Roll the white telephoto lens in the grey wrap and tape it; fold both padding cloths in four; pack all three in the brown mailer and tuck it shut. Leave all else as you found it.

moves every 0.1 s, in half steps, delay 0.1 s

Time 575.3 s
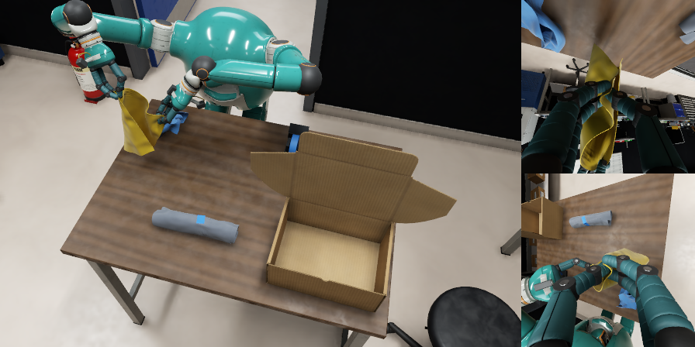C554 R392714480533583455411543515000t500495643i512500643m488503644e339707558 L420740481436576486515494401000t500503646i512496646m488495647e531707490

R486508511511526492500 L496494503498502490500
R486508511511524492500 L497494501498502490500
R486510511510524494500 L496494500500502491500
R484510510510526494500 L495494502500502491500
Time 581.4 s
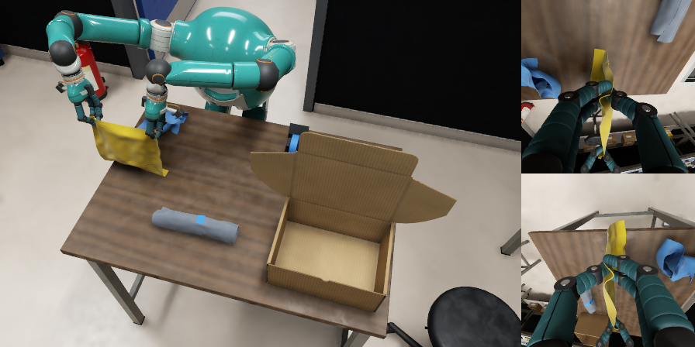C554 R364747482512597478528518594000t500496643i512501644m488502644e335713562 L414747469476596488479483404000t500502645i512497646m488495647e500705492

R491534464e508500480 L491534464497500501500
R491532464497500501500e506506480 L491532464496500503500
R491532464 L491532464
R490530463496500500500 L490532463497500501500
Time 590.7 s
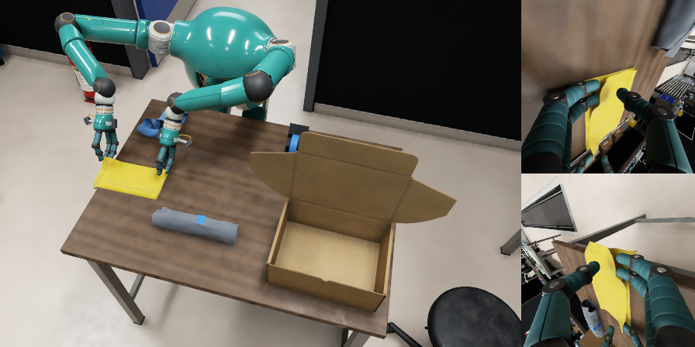C554 R362787481493574433527566570023t500480646i512520647m488519647e326726581 L414788467473574438491434426023t500521645i512481647m488481647e496713489

R483472529508498497500 L522468523511502497500
R482474522510500494500 L520468513510500498500e526472507
R483480511510502489500 L518472505508500497500
R486482502508504488500 L513476500508502497500
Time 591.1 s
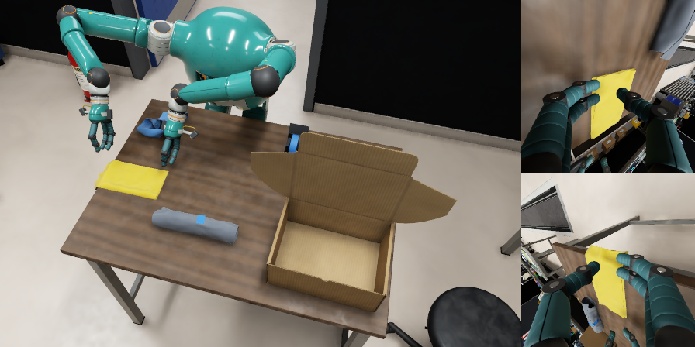C554 R359782487495577436528562573023t500480646i512520647m488519647e326724589 L418782472473577442489438422023t500521645i512481647m488481647e502708490

R487484500509504487500 L510478498508502497500
R486486502507504486500 L511478497507502499500
R484486501507504486500 L511476497505500498500
R487486500507506486500 L512478499506500496500
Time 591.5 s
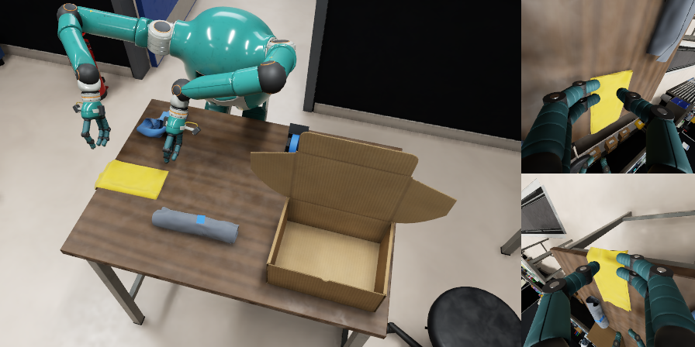C554 R355778489502582442537553576023t500480646i512520647m488519647e326723591 L421776472474581448487443418023t500521645i512481647m488481647e507706490

R487486500507506486500 L510480498508500497500
R487488500507504486500 L508482497508502497500
R488490501507504486500 L508482497507502499500
R490490502507504486500 L507482499507500499500
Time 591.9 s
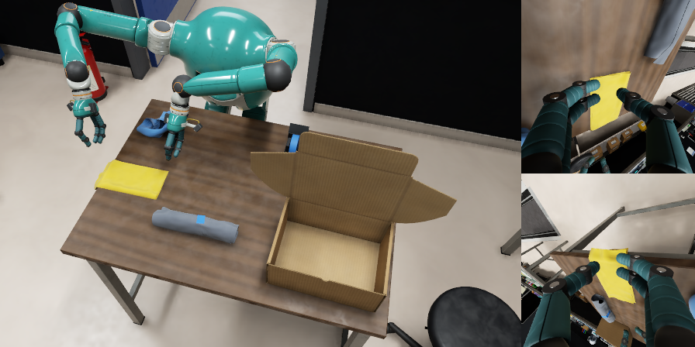C554 R353776489508584446544546577023t500480646i512520647m488519647e326723591 L423772472475584452486448416023t500521645i512481647m488481647e510704491

R488490501507506486500 L507484499508500497500
R488494501507506486500 L505486498506502496500
R491496500507504486500 L505490498505502498500
R494496499506504488500 L505492498505500498500
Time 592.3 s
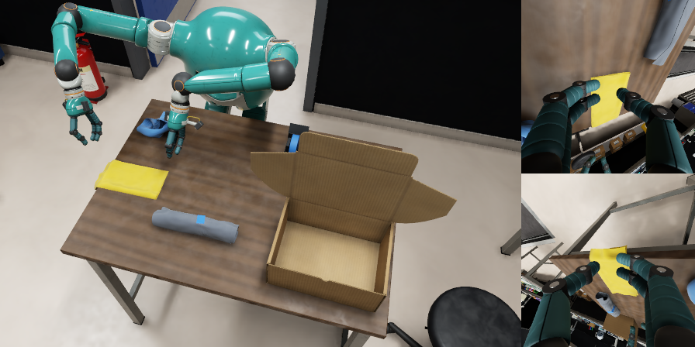C554 R350773489515585450551536578023t500480646i512520647m488519647e326723591 L425769472476587457485453413023t500521645i512481647m488481647e512703491

R496496500505504489500 L503494499505500498500
R496498500505504491500 L500494500505500498500
R496500500504502493500
R497500501503502495500 L500498500503500499500
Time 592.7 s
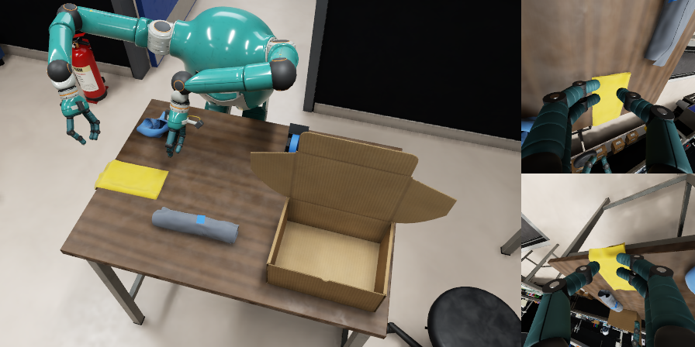C554 R349773489522586454557527578023t500480646i512520647m488519647e326723590 L426767471477589461484457411023t500521645i512481647m488481647e513703491

R500500500503502495500
hold
hold
hold
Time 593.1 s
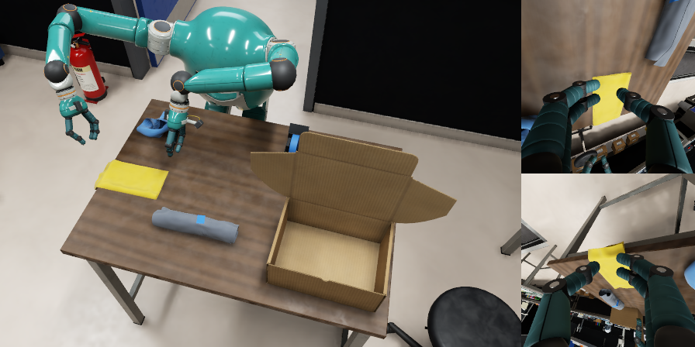C554 R349773489524586455559524577023t500480646i512520647m488519647e326723589 L426767471477590462483458411023t500521645i512481647m488481647e513703491

R500500500499496502500 L502498501503500499500
R498500499497494501500 L504498502
R496500498496490500500 L506496501503500499500
R496502498495486502500 L509494505503502499500
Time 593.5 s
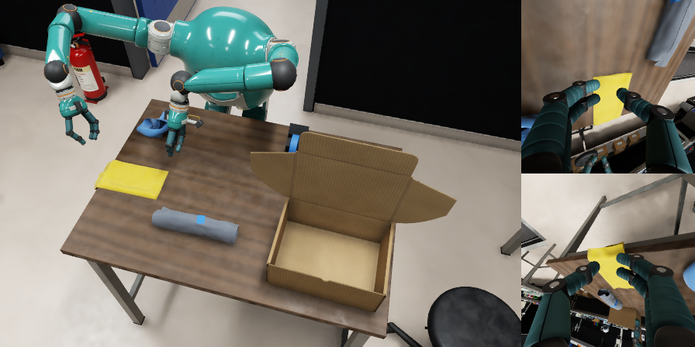C554 R349773489525586455557525579023t500480646i512520647m488519647e326723589 L426766472477590463483459410023t500521645i512481647m488481647e513703491

R496502495493482501500 L511492505504502500500
R496502495493480501500 L512490506505500498500
R496504495490476502500 L516488508508500497500e513490505
R495504493488474501500 L518488509508502497500
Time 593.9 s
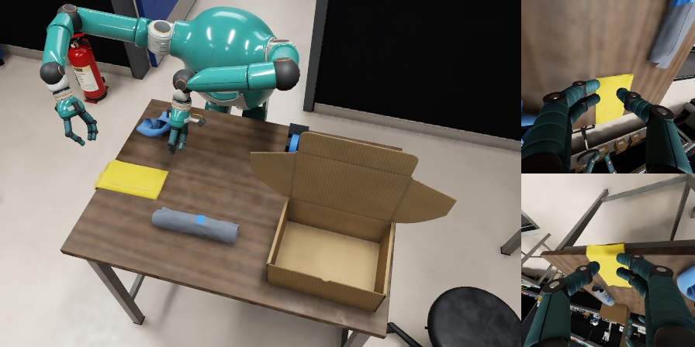C554 R348773488530584454546529584023t500480646i512520647m488519647e326723589 L429765473478591466482462409023t500521645i512481647m488481647e516703491

R495504493488472501500 L520488510508502497500
R496506494489472503500 L520490510508500497500
R496506494489472503500 L519488512508500497500
R494506495488472501500 L521488511508502497500
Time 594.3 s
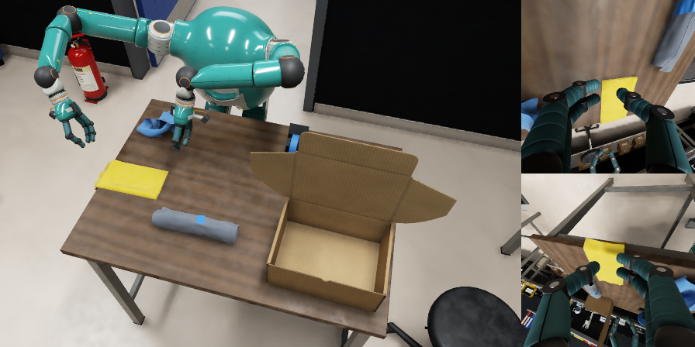C554 R347774487538581455528537589023t500480646i512520647m488519647e326724588 L433762475479594472481468407023t500521645i512481647m488481647e519702492

R494508495487474500500 L523490512507502499500
R496508494484474501500 L522492514507502499500
R498510495482476500500e501500494 L523490512507500499500
R496510494479478498500 L523490512510500498500
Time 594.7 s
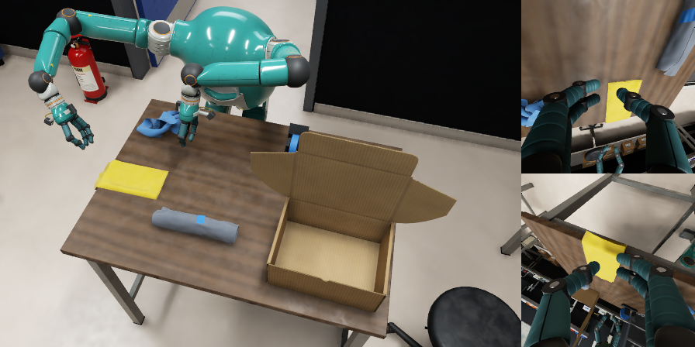C554 R346776486546577455510546588023t500480646i512520647m488519647e325725585 L437760478480595477479473406023t500521645i512481647m488481647e524701492

R496510494477478497500 L525492513509502500500
R496514495479478496500 L526492516507502499500
R496514494479478496500 L526492516507500499500
R496514494479478498500 L526492516507500499500
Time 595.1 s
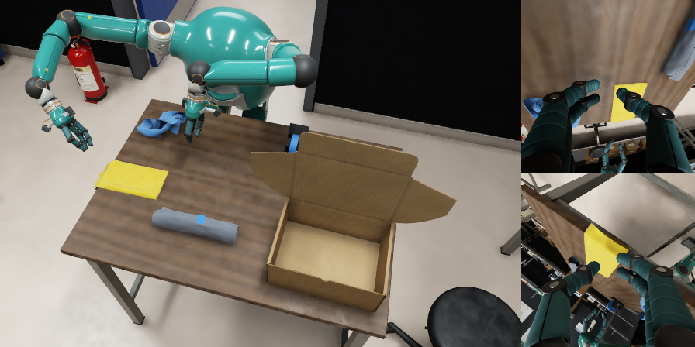C554 R346778484556568453497559581023t500480646i512520647m488519647e325726584 L443758481480596483479479405023t500521645i512481647m488481647e529702493

R496514494479480498500 L526492516510502498500
R498516495479480496500 L528494516510502498500
R499518493479478496500 L528494516507500499500
R499518493477478497500t500499500i500501500m500501500 L527494518507500499500t500501500i500499500m500499500
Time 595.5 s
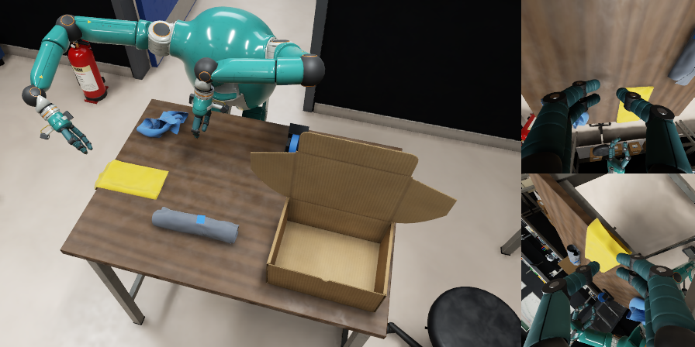C554 R345781483565560452486571569023t500480646i512520647m488519647e325729581 L448757485480597489478485404023t500521645i512481647m488481647e535702494

R498518495477480497500 L527492518507502499500
R498520495476484494500t500496500i500503500m500504500 L527494518509502500500t500503500i500497500m500496500
R499520493474490493500t500497500 L527494518509502500500e526496511
R499522493472496493500t500497500i500503500 L527494518507502499500t500503500i500497500m500496500e526496511
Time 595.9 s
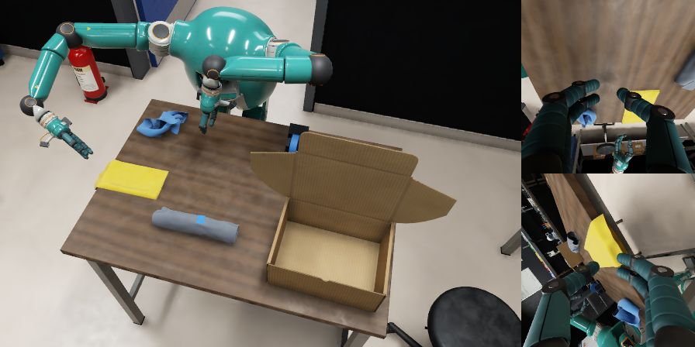C554 R345784482573549453479582554025t500478646i512521647m488520647e325734576 L454755489480598495477490403025t500522646i512479647m488480647e540703495

R501522494471496492500t500496500i500504500m500504500 L527494521507502499500t500504500i500496500m500496500
R503524495471496492500 L527496521507502499500
R504526493471496490500t500495500i500505500m500505500 L528496519509500500500t500504500i500495500m500496500
R504526493471496490500t500497500m500503500 L527496521509500500500t500503500
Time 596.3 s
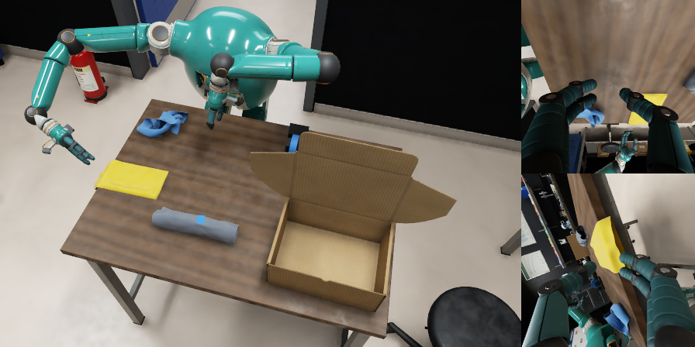C554 R346789480578534447483592535034t500474646i512525647m488525647e324739575 L460754494480598500476495403033t500526646i512476647m488475647e546702497

R504524493473498491500t500495500i500505500m500505500e503532481 L526496520507502499500t500504500i500496500m500496500
R505522494477498493500t500497500m500503500 L522496518505502498500
R505518496480498494500t500496500i500504500m500504500 L518498514505500498500t500504500i500497500m500496500
R502516496484498496500 L514498512504500500500i500497500
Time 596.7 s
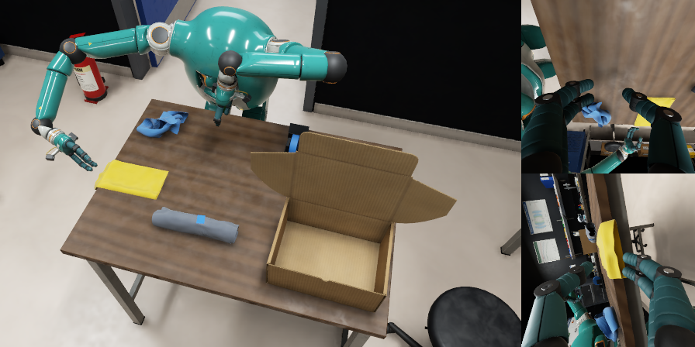C554 R347794478581518444489598515043t500469646i512529647m488529647e325747571 L466753498480598505475500403041t500530646i512471647m488471647e551703499

R502512496488498496500t500497500i500503500m500503500 L511498510504502500500
R504508497492498498500 L508498506
R501504498496500498500t500499500
L502500501
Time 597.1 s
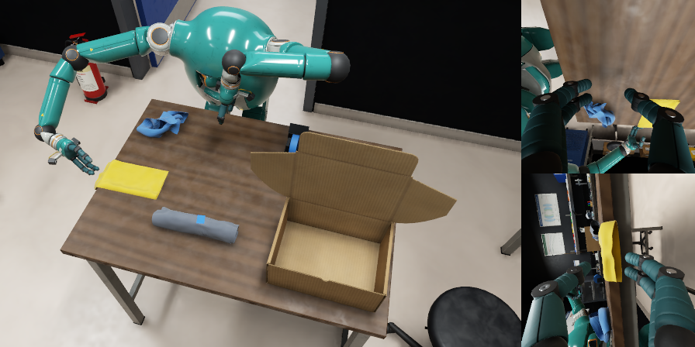C554 R347796478582511444491599506049t500466646i512532647m488532647e326752569 L468753500481598508474503403047t500532646i512469647m488469647e554704500

R500500500
hold
hold
R506504496500498500500t500499500m500501500
R512506490498494499500t500498500i500502500m500502500
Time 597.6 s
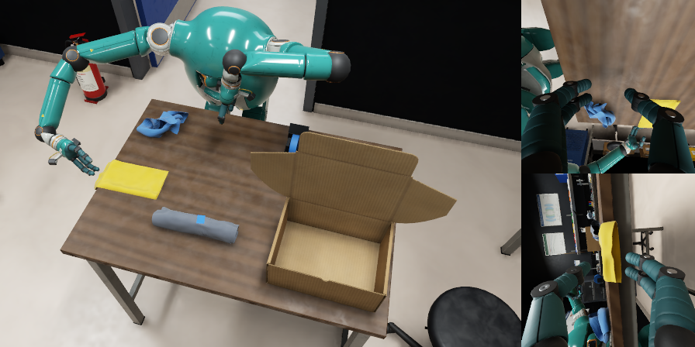C554 R347796478582510444491599506050t500466646i512533647m488533647e326752569 L468753500481598508474503403047t500532646i512469647m488469647e554704500

R519508485499490497500
R524508483497490496500t500498500i500503500m500502500
R528508481497490496500
R528506481497490496500
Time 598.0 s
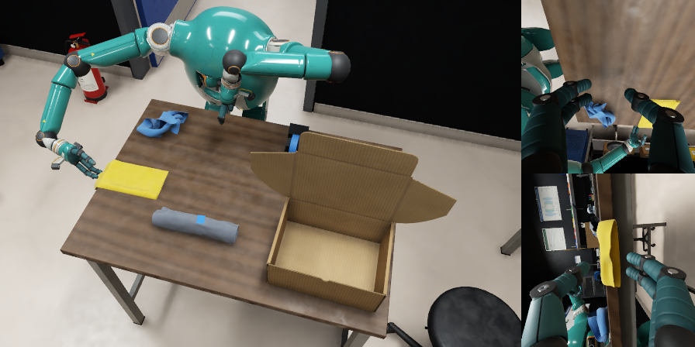C554 R351798475585508448493600504053t500464646i512535647m488534647e328756564 L468753500481598508474503403047t500532646i512469647m488469647e554704500

R523502485497492496500
R516500490499494497500
R509500496
hold
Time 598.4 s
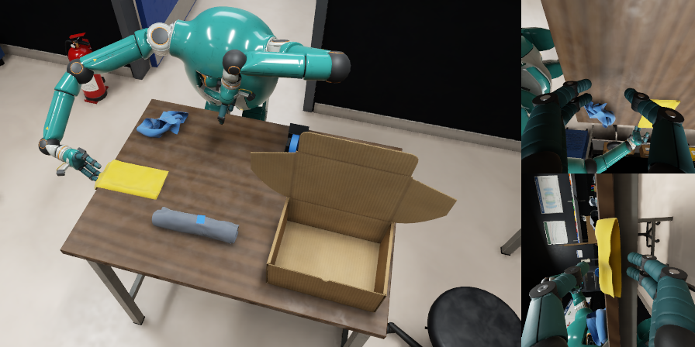C554 R356799472588505454495600502055t500464646i512536647m488535647e330759559 L468753500481598508474503403047t500532646i512469647m488469647e554704500

hold
hold
R503500499
R506500496
R509500496
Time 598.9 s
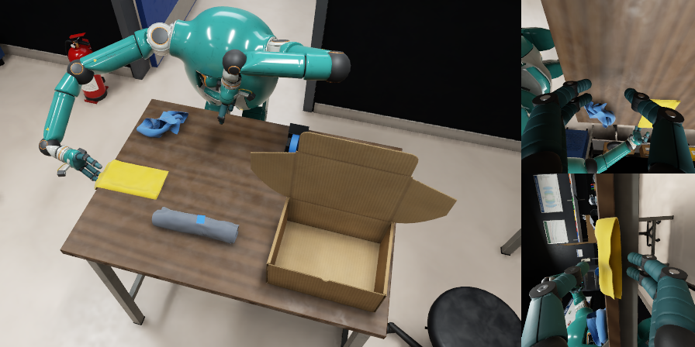C554 R357799472589505454495600502055t500464646i512536647m488535647e330760559 L468753500481598508474503403047t500532646i512469647m488469647e554704500

R512500495
R512500495
R511500497
R510500498
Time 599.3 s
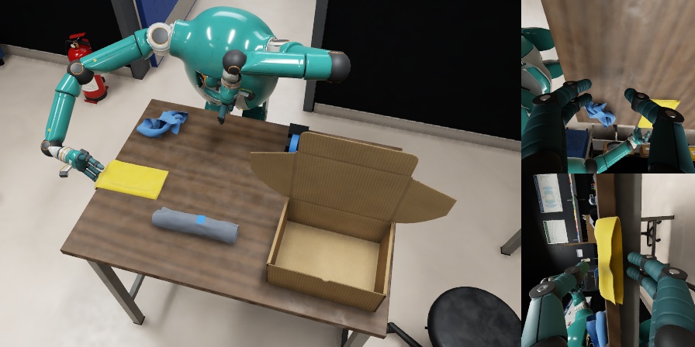C554 R359799471589505454495600502055t500464646i512536647m488535647e330759558 L468753500481598508474503403047t500532646i512469647m488469647e554704500

R505500498
hold
hold
R500496500
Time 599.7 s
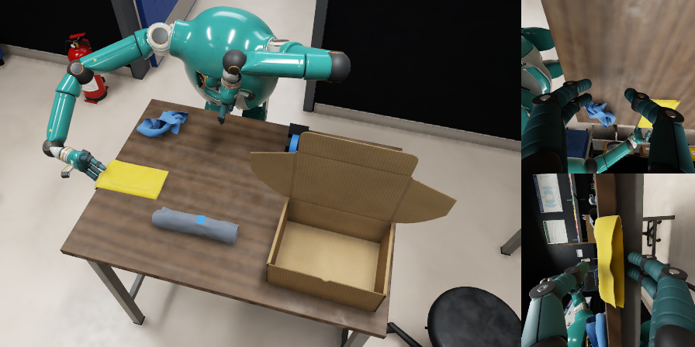C554 R360799470589505454495600502055t500464646i512536647m488535647e330759558 L468753500481598508474503403047t500532646i512469647m488469647e554704500

R500490500
R497488501
R497492501
R495494502
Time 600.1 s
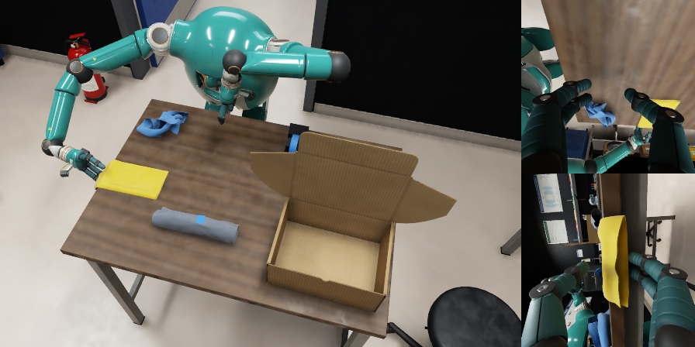C554 R360797470589505454495600502055t500464646i512536647m488535647e330758559 L468753500481598508474503403047t500532646i512469647m488469647e554704500

R492494503
R489492503
R490494502
R495496502
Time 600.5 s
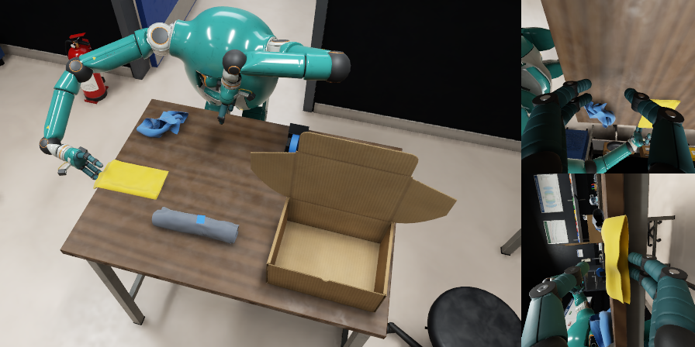C554 R359796471589506454495600502055t500464646i512536647m488535647e330758559 L468753500481598508474503403047t500532646i512469647m488469647e554704500

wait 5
Rt500503499i500498499m500498499
Rt500508499i500494499m500494499
Rt500501500i500499500m500499500
Rt500509499i500492499m500493499
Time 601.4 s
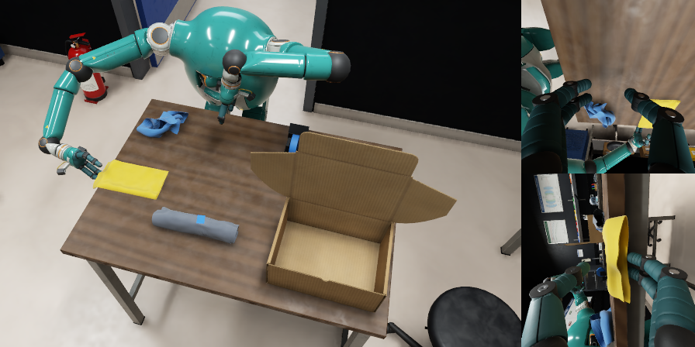C554 R358795471589505454495600502050t500466645i512534646m488533646e330758559 L468753500481598508474503403047t500532646i512469647m488469647e554704500

Rt500500501i500498500m500499500
Rt500508499i500494499m500494499
Rt500500501i500498501m500499501
Rt500505499i500496500m500497500
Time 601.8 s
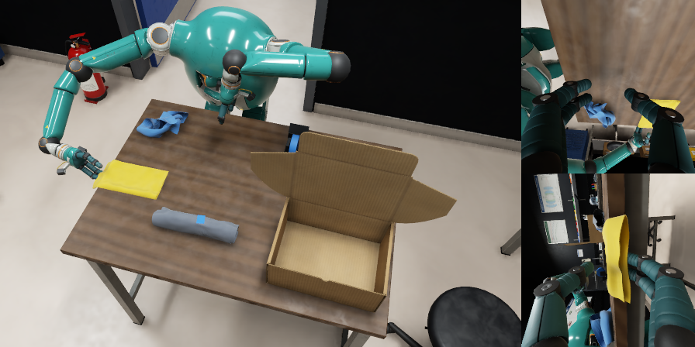C554 R358795471589505454495600502041t500471645i512529646m488529646e330758559 L468753500481598508474503403047t500532646i512469647m488469647e554704500

Rt500500501i500498501m500498501
Rt500506499i500496499m500496499
Rt500512497i500491498m500491498
Rt500502500i500498500m500498500
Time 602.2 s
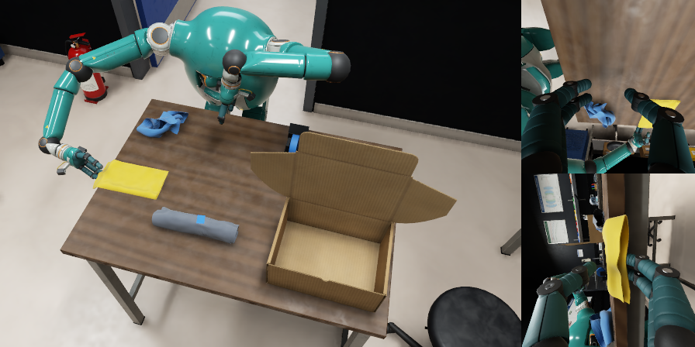C554 R358795471589505454495600502033t500476645i512525646m488525646e330758559 L468753500481598508474503403047t500532646i512469647m488469647e554704500

Rt500509498i500492499m500493499
Rt500494502i500502501m500502501
Rt500499501i500501501m500501501
Rt500496502i500501501m500500501
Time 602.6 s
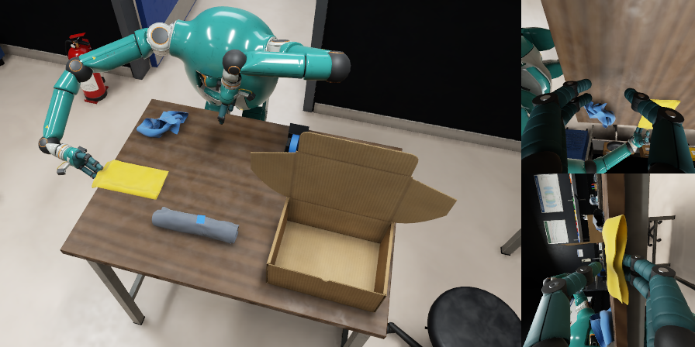C554 R358795471589505454495600502023t500481644i512520646m488521646e330758559 L468753500481598508474503403047t500532646i512469647m488469647e554704500

Ri500500501m500501500
Rt500507498i500494499m500495499
Rt500502500i500497500m500497500
Rt500507498i500494498m500495499
Rt500514495i500489496m500489497
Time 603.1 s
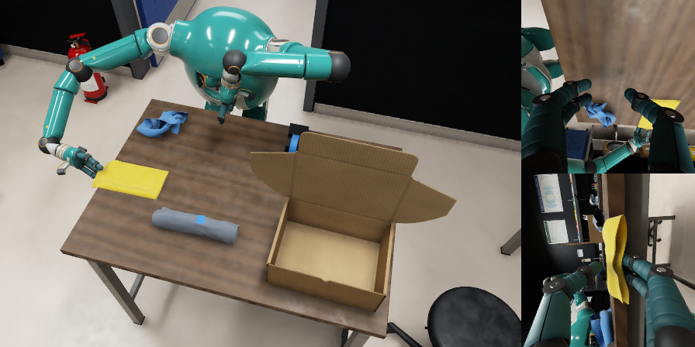C554 R358795471589505454495600502020t500482645i512519646m488520646e330758559 L468753500481598508474503403047t500532646i512469647m488469647e554704500

Rt500501500i500499500m500499500
Rt500505498i500496499m500496499
Rt500495503i500504502m500503502
Rt500501500i500499500m500499500
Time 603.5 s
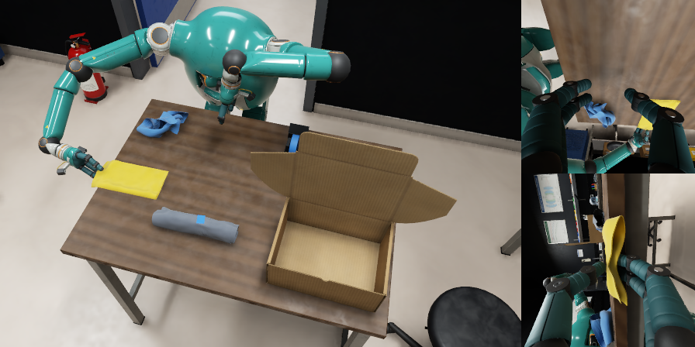C554 R358795471589505454495600502009t500488643i512514645m488514645e330758559 L468753500481598508474503403047t500532646i512469647m488469647e554704500

Rt500505499i500496499m500496499
Rt500498501i500502501m500501501
Rt500504499i500497499m500496499
Rt500511495i500491497m500491497
